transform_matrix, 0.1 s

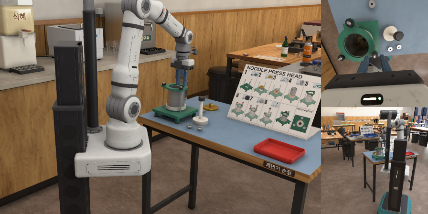R 346 303 201, 0 0 -100, 67 -74 0, 34. Base. Camera 49 -1415 656, 11 94 -32, 99 -11 3
matrix: 0.742 0.670 -0.004 0.346 0.670 -0.742 -0.002 0.303 -0.004 -0.001 -1.000 0.201; gripper: 0.034
base: 0.000 0.000 0.000

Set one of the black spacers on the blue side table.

matrix: 0.742 0.671 -0.003 0.346 0.671 -0.742 -0.002 0.303 -0.004 -0.001 -1.000 0.185
